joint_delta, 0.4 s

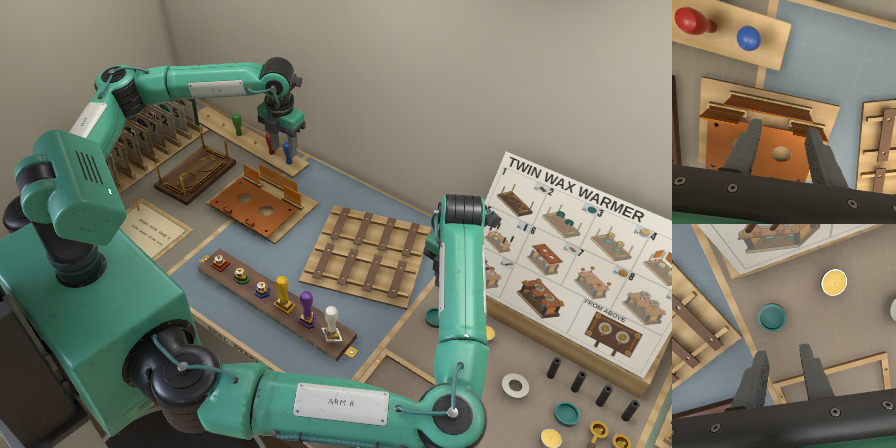R joints 92 57 -80 96 -88 102 -141, 603 -360 145, 0 0 -100, 0 -100 0, 32. L joints 97 37 -88 86 -85 96 -119, 657 204 142, 0 -1 -100, 19 -98 1, 44. Torso joints 549. Base. Camera -100 -763 1166, 47 49 -73, 71 -70 -1

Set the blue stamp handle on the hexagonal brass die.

L482498491374474487444500 B500500500
